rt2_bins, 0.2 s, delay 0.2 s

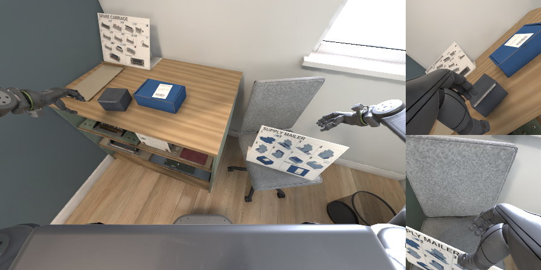R 526 -557 848, -4 51 -86, 91 -34 -25, 40, tips 12 13 105, 18 65 105, 3 65 105, -11 66 102, -24 68 92. L 541 506 962, 30 -8 -95, -92 24 -31, 45, tips 12 -11 105, 17 -67 105, 3 -68 105, -11 -68 102, -23 -70 92. Base. Head 0 54. Camera 125 0 1340, 58 0 -81, 0 -100 0

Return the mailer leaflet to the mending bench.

0 129 133 107 128 128 129 128 128 128 128 128 128 128 128 128 128 128 128 128 128 128 128 128 128 128 128 128 128 114 128 128 128 128 128 128 128 128 128 128 128 128 128 128 128 128 128 128 128 128
